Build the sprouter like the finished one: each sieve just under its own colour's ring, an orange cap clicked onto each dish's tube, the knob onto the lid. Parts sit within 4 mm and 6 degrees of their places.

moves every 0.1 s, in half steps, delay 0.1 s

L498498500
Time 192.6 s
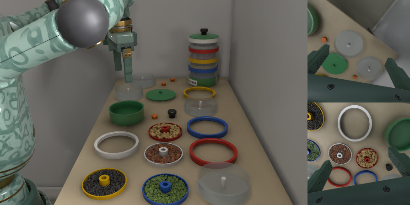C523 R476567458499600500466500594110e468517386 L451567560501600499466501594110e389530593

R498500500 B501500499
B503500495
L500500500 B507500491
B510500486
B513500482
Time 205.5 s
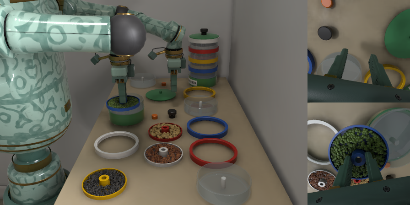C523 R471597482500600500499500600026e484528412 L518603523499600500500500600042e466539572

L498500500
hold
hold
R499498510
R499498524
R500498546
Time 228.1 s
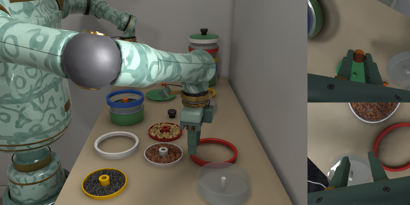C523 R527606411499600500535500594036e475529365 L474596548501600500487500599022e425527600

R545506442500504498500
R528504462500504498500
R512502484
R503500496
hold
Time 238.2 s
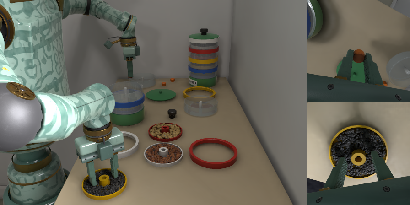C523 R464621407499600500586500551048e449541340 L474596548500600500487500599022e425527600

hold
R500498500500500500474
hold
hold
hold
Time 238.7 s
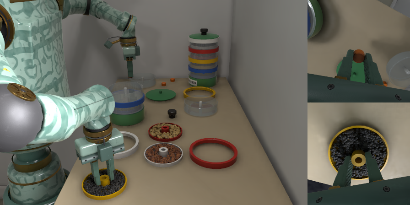C523 R464621407500600500586500551026e449541340 L474596548500600500487500599022e425527600

R500496500
R500484504500498498495
R499468510500494498500
R500452536500486500500
R502440564500478502500
R502440584498474500500
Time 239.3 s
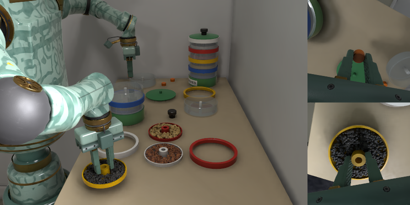C523 R464614412500600500582500557026e452539341 L473596548501600500486500599022e425527600

R501444593498472500500
R502446595500472500500
R502446595502472500500
R502446595502472500500
R502448595500472500500
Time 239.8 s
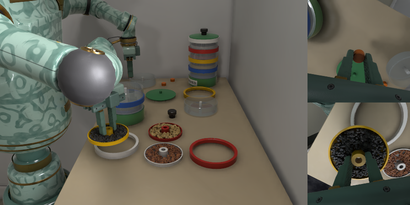C523 R465597439500600500563500578026e476534368 L474596548500600500487500599022e425527600

R502450597500472500500
R502454597500472500500
R502462600502472500500
R503472602502472500500
R503482602500472500500e509490602
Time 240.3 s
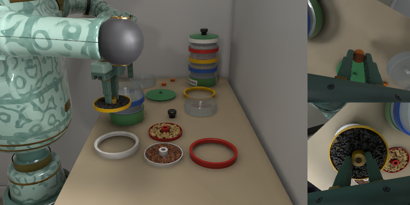C523 R465586466500600499540501591026e485526396 L474596548500600500487500599022e425527600

R502490598500474500500
R501498574502480500500
R502500548502488500500
R501500522502494500500
hold
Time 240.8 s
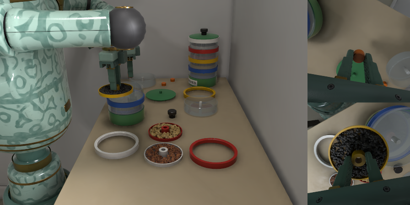C523 R465585483500600499525501597026e484524413 L474596548500600500487500599022e425527600

hold
hold
R503500510
R507500523
R512498545
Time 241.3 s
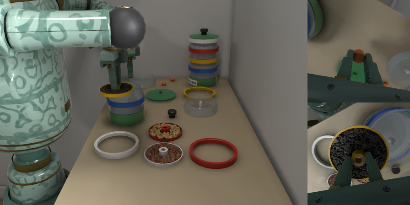C523 R466585486500600500525500597026e484525415 L474596548500600500486500599022e425527600

R516498563
R519500570
R518504568
R514512551
R508518531
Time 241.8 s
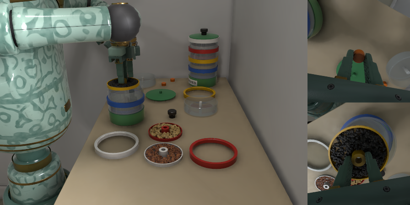C523 R470587502500600499525501597026e480524431 L474596548500600500487500599022e425527600

R504522514e494522513
R500522504
R500526500
R500532500
R500532500
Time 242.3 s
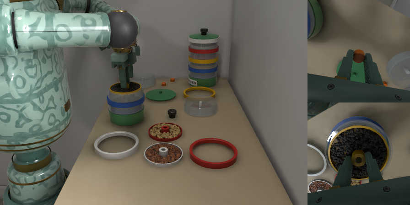C523 R471594504500600500525500597026e479530432 L474596548501600500486500599022e425527600

R500528498
R500518498
R500508500500500500522
hold
hold
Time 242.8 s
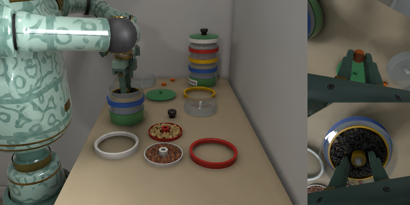C523 R471598504500600500525500597048e478532433 L474596548501600500487500599022e425526600

hold
R498498498
R498494498
R500486498
R502470498
R507456491500496500500 L500496498
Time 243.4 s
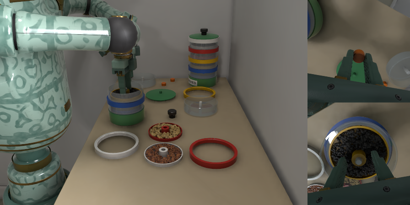C523 R471596504500600500525500597048e479530432 L474596548500600500487500599022e425527600

R524454469500492500500 L500486498
R543460442500490500500 L499472490
R557476426500488500500e523484425 L499464460
R561492422500488500500 L497464430
R563502420500488500500 L497470410
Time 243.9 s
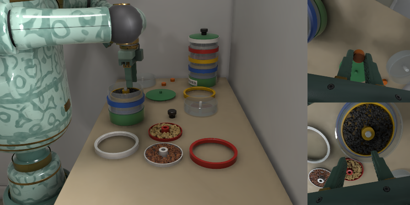C523 R481587491500600500517500599048e484524417 L473590543501600500487500599022e430526598

R563508420500488500500 L498476402
R559522422498488500500 L495484398
R556536429498488500500 L495490398
R551550437500488500500 L496494402
R542558448500488500500 L495496410
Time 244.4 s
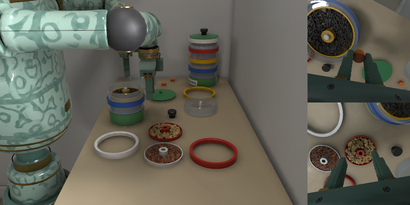C523 R496592473500600500507500600048e485524402 L473585519500600501487499599022e451527588

R528548464500492500500 L495498430
R514532480500494498500 L497500456
R505516491 L498500480
hold
hold
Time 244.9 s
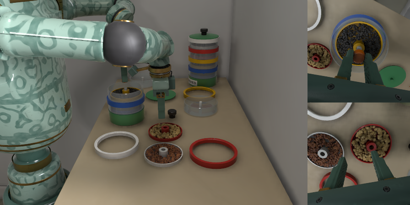C523 R503603464500600500499500600048e484529396 L472585503500600500487500599022e465527575

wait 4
R498498500
hold
hold
R500498500
hold
L500504500
L500510502
L500518502
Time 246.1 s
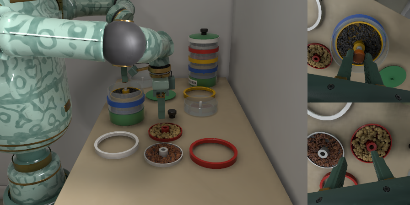C523 R503603464501600500500500600048e484529396 L472586503500600500487500599022e465528575

L500522502
L500524500
L498522500
L498520500
L498518500
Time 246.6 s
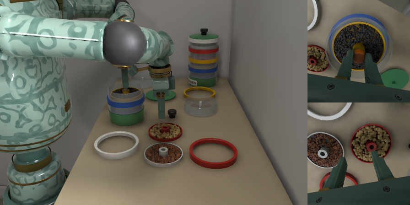C523 R503603464501600500500500600048e484529396 L472592504500600500487500599022e464532575

L498518500
L500518498
L500518500
L500516500
L500504500
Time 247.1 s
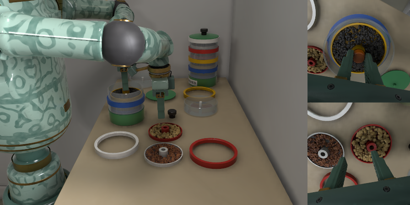C523 R503603464501600500500500600048e484529396 L472593504501600500487500599022e464533575

L500494500
L500492500
hold
hold
hold
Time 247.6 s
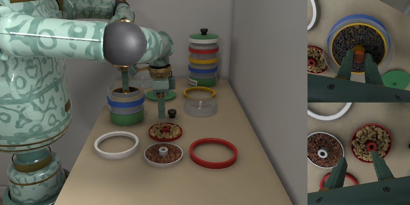C523 R503603464501600500500500600048e484529396 L472593504500600500487500599022e464532575

L496500497
L493502495
L494502497
L498502500500500500520
hold
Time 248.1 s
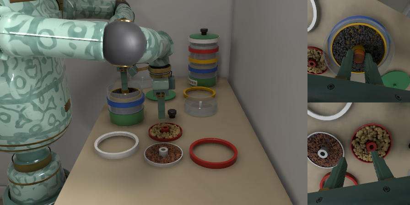C523 R503603464501600500500500600048e484529396 L471593503500600500487500599022e465533575

hold
hold
L498498498
L498492498
L500482500500498500500
L505462505500494500500
